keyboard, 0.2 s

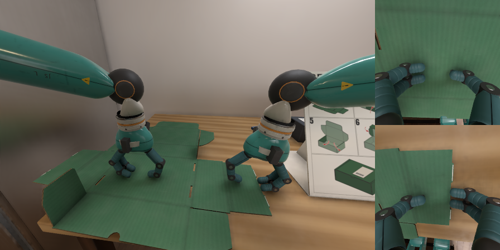R 156 269 254, -14 99 3, 98 14 -13, 42, tips 0 -30 129, 12 29 130, -12 29 130. L -128 270 286, 0 100 1, 99 1 -16, 42, tips 0 30 130, 12 -30 131, -12 -29 131. Base. Head 8 23. Camera 272, 0 39 92, 100 0 0

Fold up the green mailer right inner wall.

R> a6 w1 L> z12
